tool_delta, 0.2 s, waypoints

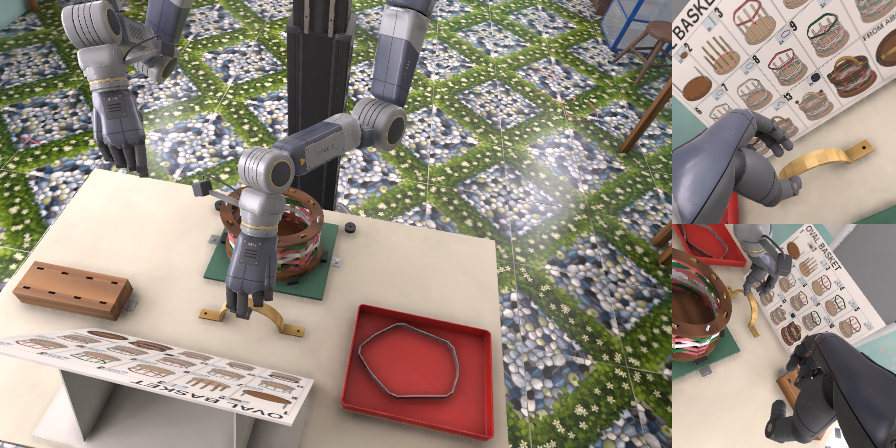R -309 596 607, 1 100 0, 35 0 -94, 24, tips 16 20 107, 17 74 108, 6 43 74, -10 40 66, -21 39 59. L -106 710 406, 0 100 0, 17 0 99, 32, tips 15 -23 125, 24 -70 126, 6 -70 125, -10 -40 66, -22 -39 59. Base. Camera 813, 6 77 63, 100 -7 0

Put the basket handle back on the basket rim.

R500500500500500500501t500501500i500500500m500500500r500500499l500500500 L500500512500500500501t500500500i500500500m500500500r500499500l500500500 B500500500
